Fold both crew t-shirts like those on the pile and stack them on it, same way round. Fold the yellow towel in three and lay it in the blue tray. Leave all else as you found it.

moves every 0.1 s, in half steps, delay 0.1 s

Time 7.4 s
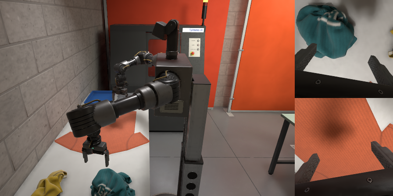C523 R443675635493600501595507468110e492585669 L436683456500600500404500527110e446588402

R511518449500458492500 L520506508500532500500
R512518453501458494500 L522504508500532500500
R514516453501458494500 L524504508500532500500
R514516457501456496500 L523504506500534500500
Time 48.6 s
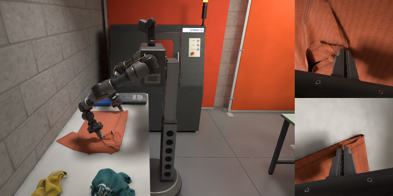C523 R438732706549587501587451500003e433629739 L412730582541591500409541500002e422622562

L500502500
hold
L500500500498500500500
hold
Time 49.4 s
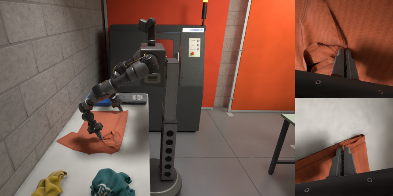C523 R438732706549587501587451500003e432629738 L411731582541591500409541500002e422623564

R489496498499500506500 L492496500499500506500
hold
R496498503 L498498498
hold
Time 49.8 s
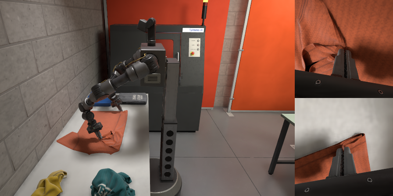C523 R436731706546589500589454500003e432628739 L410730582537593499407537500002e422622561

hold
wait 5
R500500500499500504521 L500500500500500502522
R498500500499500506500 L498500500501500504500
R498500500500500510500 L496500501500500508500
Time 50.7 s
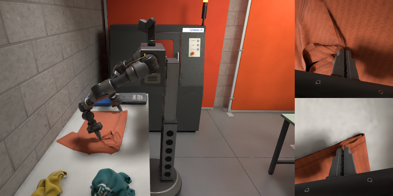C523 R436731706546589500589454500003e433628740 L410730582537593500407537500002e422622561

R496498499500500512500 L496498501500500510500
R494498499501500514500 L494498499500500510500
R492498500499500516500 L492498500502500512500
R489500498499500516500 L490500500500500512500
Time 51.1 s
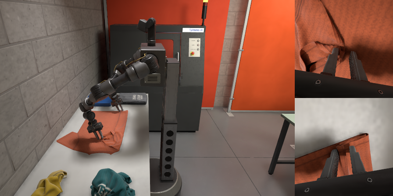C523 R435731706538593500593462500024e435627744 L409730582531595500405531500024e422621555

R488500500499500516500 L489500498500498512500
R484500499499500516500 L484500501500500512500e497490484
R480500500499500516500 L478500500500500512500e498488488
R476502500501500516500 L472500501501500514500
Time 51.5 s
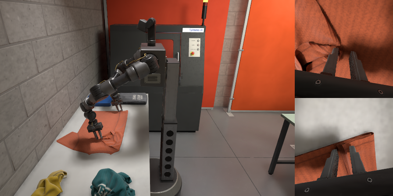C523 R433731706528596500596472500024e436626747 L407730582524597500403524499025e422620552

R469502500501500516500 L467500500501500514500
R467502500501500516500 L467500500500500512500
R467500500499500518500 L467500498500500512500
R469500500499500516500 L471500499500500512500
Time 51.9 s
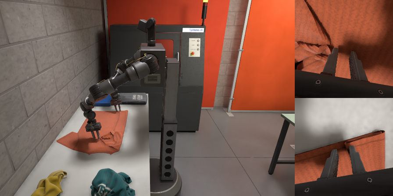C523 R428731706518598500598482500024e437626749 L401730582516599500401516500024e422618551

R471500499499500516500 L475500499500500512500
R473496499500500512500 L482496501500500510500
R478490500500500508500 L486490499500500508500
R478480500499500506500 L490482500499500506500
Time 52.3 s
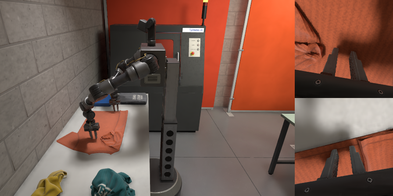C523 R422731706508600500600492500024e438625750 L396730582508600500400508500024e422618550

R478474500499500506500 L489476498499500506500
R480466500501500506500 L490468500501500506500
R480460500501500506500 L492464500501500506500
R482458499501500506500 L494462499501500506500
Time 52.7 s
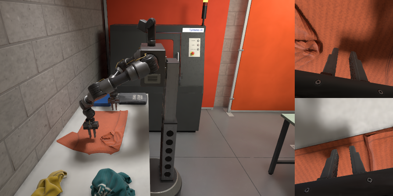C523 R418726706504600500600496500024e437622752 L394726582504600500400504500024e421615547

R484460499499500506500 L496462501
R488466500e492474510 L498468500499500504500
R490472502 L498474500
R494484501500500502500
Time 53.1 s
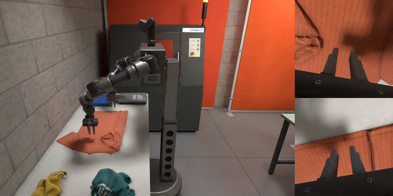C523 R415719706500600500600500500024e436618754 L393719582501600500400501500024e420610543

L500494500
hold
hold
hold
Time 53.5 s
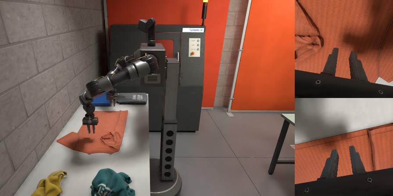C523 R414717706499600500600501500024e435616755 L393717582500600500400500500024e420609542

L511500504500496500512
L524500510500492500500
L540502517500486500500e506502489
L550502519500482500500e506508491
L561502521500478500500e510514488
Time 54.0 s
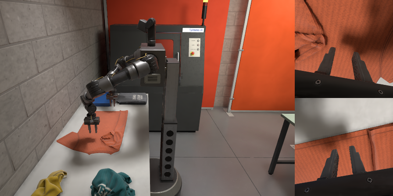C523 R414717706499600500600501500024e435616755 L398717584500600500400500494036e421610541

L563502523500476500500e512516488
L564502525500476500500e511516492
L561502523500476500500e509518496
L563504523500476500500e509520496
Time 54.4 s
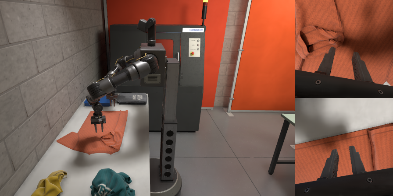C523 R414717706499600500600501500024e435616755 L408717588500600500402500480036e423612539

L561504521502476500500
L561508521502476500500
L563512521500476500500
L563524519500476500500
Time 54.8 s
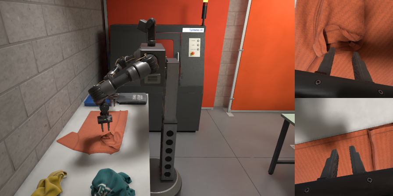C523 R414717706499600500600501500024e435616755 L420718592500600501406500465036e425617539

L554534518500476500500
L536544509500482498500
L515546505
L502544500500498500500
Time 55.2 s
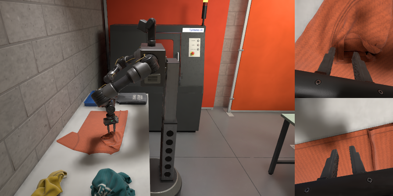C523 R414717706499600500600501500024e435616755 L430724595500600500413500451036e428624541

L500536500
L500522500
hold
hold
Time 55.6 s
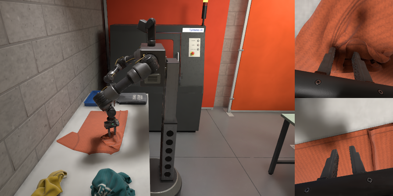C523 R414717706499600500600501500024e435616755 L430731595500600500413500450036e430629542

hold
L500500498500500500490
L500500498500500500490
L500500500500500500490
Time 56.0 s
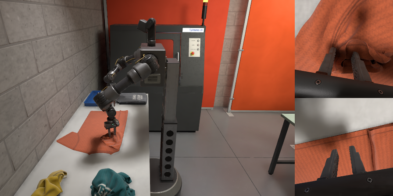C523 R414717706499600500600501500024e435616755 L430731595500600500413500450027e431629542

L500500500500500500490
L500500500500500500490
L500500500500500500492
L502500500500500500493
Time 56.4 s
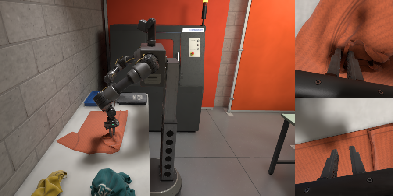C523 R414717706499600500600501500024e435616755 L430731595500600500413500450008e431629542

hold
L502500500500500500495
L500500500
hold
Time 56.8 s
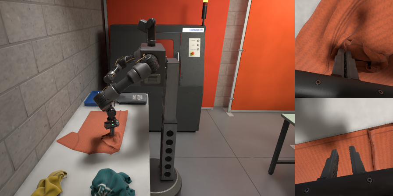C523 R414717706499600500600501500024e435616755 L430731595500600500413500450003e431629542

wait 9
L496496499500506500500e493490503
L490490500500512500500
L482484499500520500500
L477484498500526500500
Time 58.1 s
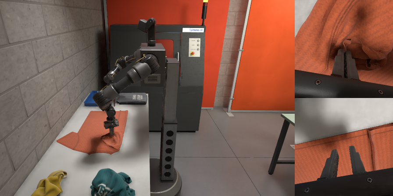C523 R414717706499600500600501500024e435616755 L429730595500600500411500454003e429627542

L471486497500532500500
L469490498500534500500
L469494500500536500500
L469496500500536500500
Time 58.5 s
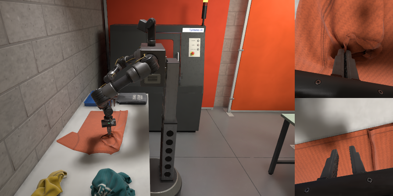C523 R414717706499600500600501500024e435616755 L424728594500600500404500473003e427623543

L469500498500536500500
L467500496500536500500
L469502496500536500500e485482517
L469504500500536500500
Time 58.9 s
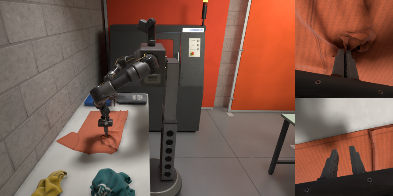C523 R414717706499600500600501500024e435616755 L418728594500600500400500497003e425621545

L471506499500534500500
L474510501500530500500
L479510498500526500500
L484508499500520502500
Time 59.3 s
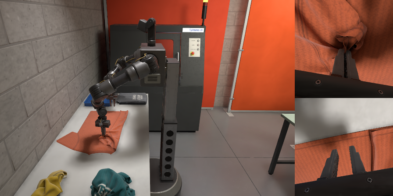C523 R414717706499600500600501500024e435616755 L413729594501600500402500519003e422618548

L490506500
hold
L500500500500502500500
hold
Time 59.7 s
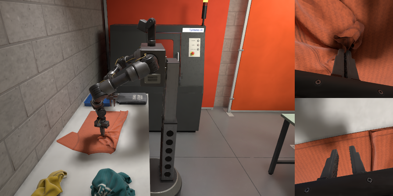C523 R414717706499600500600501500024e435616755 L411730594500600500403500525003e422618550

L500500498
hold
L500496498498498500527
L500490498
L498478498498496500500
L495468495500492500500
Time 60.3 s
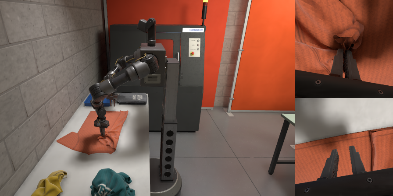C523 R414717706499600500600501500024e435616755 L411729594500600500403500525013e422618550

L495460493500488500500
L493460487500486500500
L491460485500484500500
L492462477500482498500
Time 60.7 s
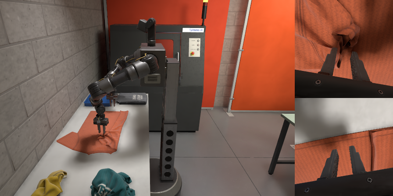C523 R414717706499600500600501500024e435616755 L410723593500600499402500518030e421614547

L493464475500480498500
L492468469500480500500e500472467
L494476469500484500500
L494484471500488500500
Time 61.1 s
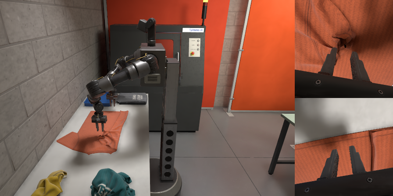C523 R414717706499600500600501500024e435616755 L408716588500600499400500506030e421609541

L498490480500492500500
hold
L500498498500498500500
hold
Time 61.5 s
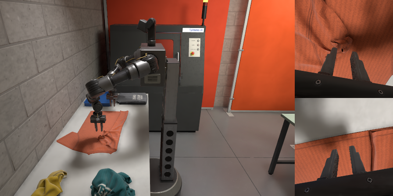C523 R414717706499600500600501500024e435616755 L408713584500600500400500500030e421607537

hold
L504516499500500500516
L506532497
L507544497
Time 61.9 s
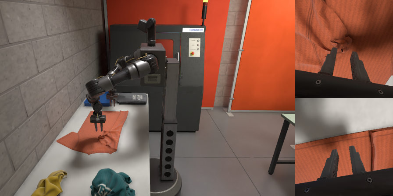C523 R414717706499600500600501500024e435616755 L407714584500600500400500499034e421607537

L506544497
L507544497
L507544497
L507544497
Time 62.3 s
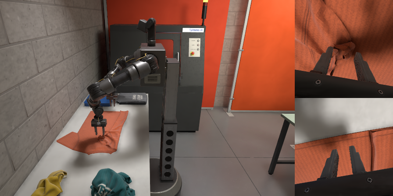C523 R414717706499600500600501500024e435616755 L409722583500600499400500499046e423613538

L507542497
L506528497
hold
hold
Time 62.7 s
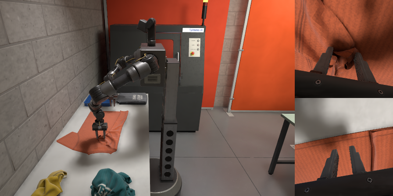C523 R414717706499600500600501500024e435616755 L410730582500600499400500499046e425618540

hold
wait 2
L500500500502500500490
L500500500502500500490
L500500500500500500490
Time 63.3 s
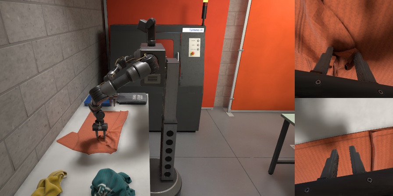C523 R414717706499600500600501500024e435616755 L410730582500600500400500499046e425618540

L500500500500500500490
L500498500500500500490
L500498500500500500490
L500500500500500500490
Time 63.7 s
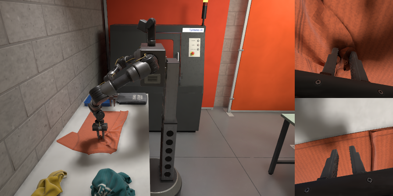C523 R414717706499600500600501500024e435616755 L410730582500600500400500499026e425619540

L500500500500500500491
L502500500500500500492
hold
L500500500500500500495
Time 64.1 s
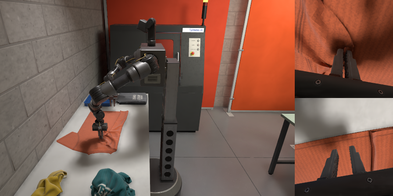C523 R414717706499600500600501500024e435616755 L410730582500600500400500499006e425618540

hold
hold
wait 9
L506488499
L510476498e494480491
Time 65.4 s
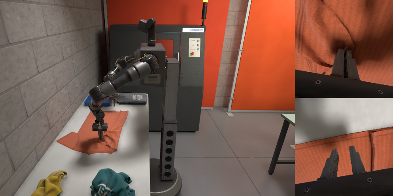C523 R414717706499600500600501500024e435616755 L410730582500600500400500499004e425618540

L516462499500502500500
L522452500
L528444499
L533442500
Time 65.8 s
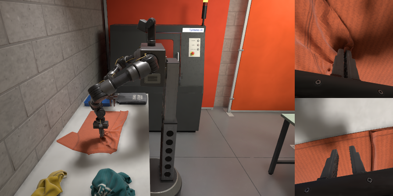C523 R414717706499600500600501500024e435616755 L413724582500600500400500500004e424614537

L536442499
L541442500
L545442500
L547444501
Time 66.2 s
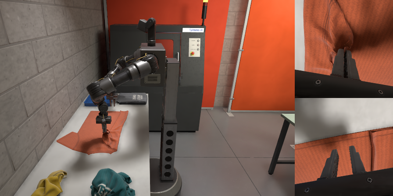C523 R414717706499600500600501500024e435616755 L419713582500600500400500500004e424608531

L549448501e494470489
L551450501
L553456500
L555460500
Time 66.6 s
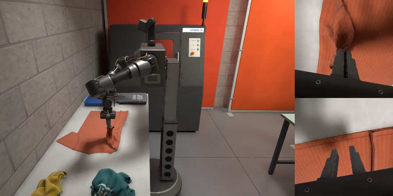C523 R414717706499600500600501500024e435616755 L429702582500600500400500500004e424603529

L559466499
L561470499
L563476500
L559480501
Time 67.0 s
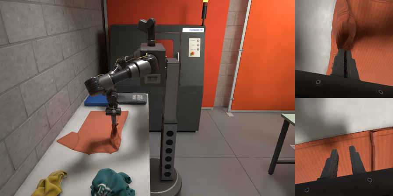C523 R414717706499600500600501500024e435616755 L440695582500600500400500500004e423601529

L549484501
L537490501
L522494500
hold
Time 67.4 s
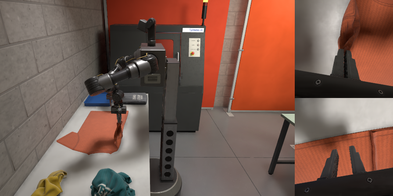C523 R414717706499600500600501500024e435616755 L449692582500600500400500500004e422602532

hold
hold
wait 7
L488504500500500498500
L476508500499500496500e501490486
